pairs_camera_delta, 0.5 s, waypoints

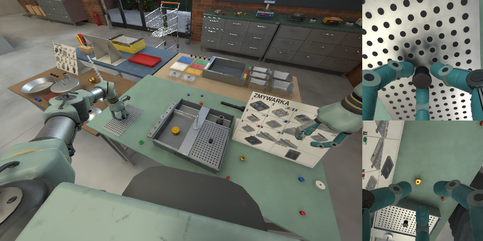R 453 60 431, 0 63 77, -60 62 -51, 33, tips 0 -24 146, 21 12 147, -21 12 147. L -406 -26 845, 0 63 78, 98 15 -12, 25, tips 0 20 146, 18 -10 146, -18 -11 146. Base. Camera 661, 0 -63 -78

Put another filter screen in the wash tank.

R: position x=+0 y=+0 z=+0 grip=+1 thumb thumb_x=+0 thumb_y=+1 thumb_z=+0 index index_x=+0 index_y=+0 index_z=+0 middle middle_x=+0 middle_y=+0 middle_z=+0 | L: position x=+0 y=+0 z=+0 rotation rx=+0.1 ry=+0.0 rz=+0.0 grip=-25 thumb thumb_x=+0 thumb_y=-20 thumb_z=-8 index index_x=-23 index_y=+13 index_z=-13 middle middle_x=+23 middle_y=+13 middle_z=-13 | base forward=+0 left=+0 turn_left=+0.0
